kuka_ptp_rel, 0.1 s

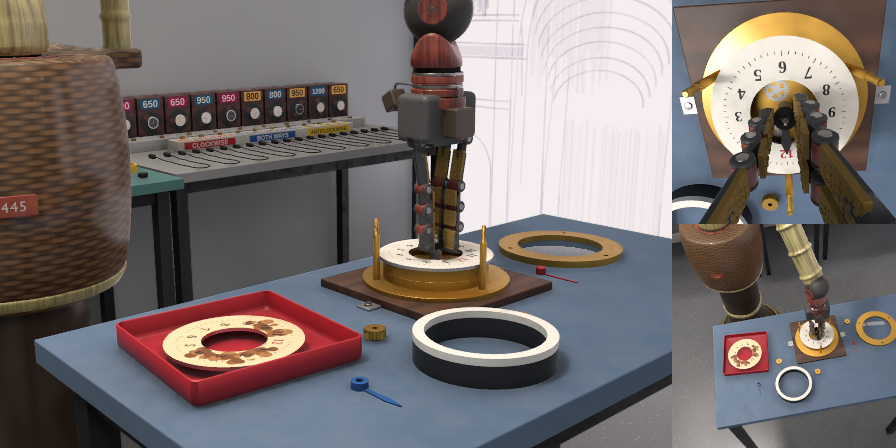R joints -49 42 32 73 0 33 34, 455 486 72, 0 0 -100, -25 97 0, 18. Torso joints 404. Camera 1341 -67 334, -88 41 -23, 43 91 -1

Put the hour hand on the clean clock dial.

GRIP(32.8)
